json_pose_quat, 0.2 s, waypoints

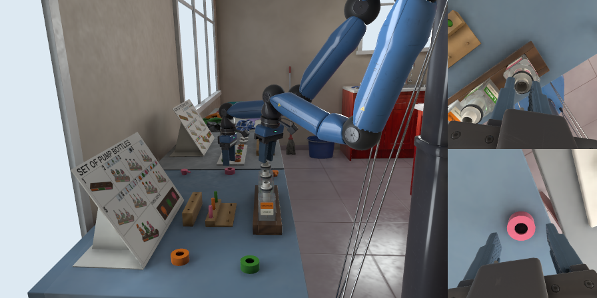R 572 -393 59, 1 0 -100, -26 -97 0, 66. L 410 -103 156, 13 -12 -98, -70 -71 0, 23. Base. Camera 416 1052 499, 12 -96 -26, -99 -11 -5
{"right": {"position": [0.572, -0.393, 0.059], "rotation": [0.000, -0.992, 0.129, -0.003], "gripper": 0.066}, "left": {"position": [0.410, -0.103, 0.156], "rotation": [0.031, 0.921, -0.379, 0.082], "gripper": 0.023}, "base": [0.000, 0.000, 0.000]}

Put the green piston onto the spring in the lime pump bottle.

{}
